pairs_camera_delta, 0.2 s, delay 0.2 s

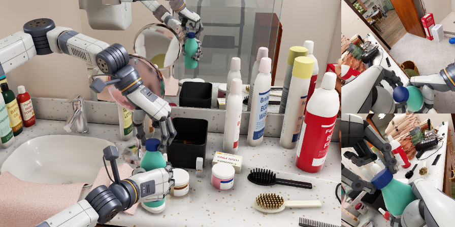R -47 143 894, -6 -13 99, 100 -4 6, 33, tips 16 25 122, 21 84 127, 4 63 125, -13 75 121, -28 81 109. L -43 71 831, 0 90 44, -94 -16 31, 30, tips 14 -23 124, 24 -69 125, 6 -68 125, -10 -40 63, -21 -39 57. Camera 716, 0 -87 -49

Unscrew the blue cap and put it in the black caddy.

R: position x=+1 y=+0 z=-1 rotation rx=+0.0 ry=+0.0 rz=+0.2 grip=-15 thumb thumb_x=+2 thumb_y=+30 thumb_z=-9 index index_x=+0 index_y=-9 index_z=+1 middle middle_x=+0 middle_y=-15 middle_z=-7 ring ring_x=+0 ring_y=-1 ring_z=+0 little little_x=+1 little_y=-5 little_z=+1 | L: position x=-1 y=-1 z=-2 rotation rx=-0.1 ry=-34.5 rz=-17.1 grip=-15 thumb thumb_x=+3 thumb_y=-18 thumb_z=-4 index index_x=-2 index_y=+11 index_z=-2 middle middle_x=+0 middle_y=+9 middle_z=-3 ring ring_x=+0 ring_y=+0 ring_z=-4 little little_x=+0 little_y=+0 little_z=-4
